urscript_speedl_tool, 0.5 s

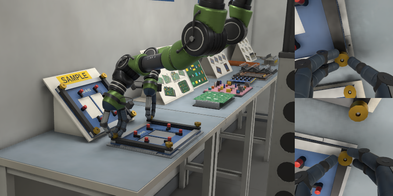R 19 428 1581, -1 100 0, 15 0 99, 20, tips 0 -19 144, 12 14 145, -12 22 147. L -106 429 1333, 0 100 1, -69 1 -72, 13, tips 0 15 144, 12 -16 146, -12 -15 145. Base. Camera 468, 1 22 98, 100 -3 0

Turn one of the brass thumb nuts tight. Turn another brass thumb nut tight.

speedl(in_tool([-0.007, -0.001, 0.001, 0.00, -0.01, -0.67]), a=5) # right
rq_move(190) # right
set_thumb([0.000, -0.008, 0.002]) # right
set_index([0.000, 0.015, 0.002]) # right
set_middle([0.000, 0.000, 0.000]) # right
speedl(in_tool([0.000, 0.000, 0.000, 0.00, 0.00, 0.00]), a=5) # left
rq_move(255) # left
set_thumb([0.000, 0.000, 0.000]) # left
set_index([0.000, 0.000, 0.000]) # left
set_middle([0.000, 0.000, 0.000]) # left
set_base([0.000, 0.000, 0.000])
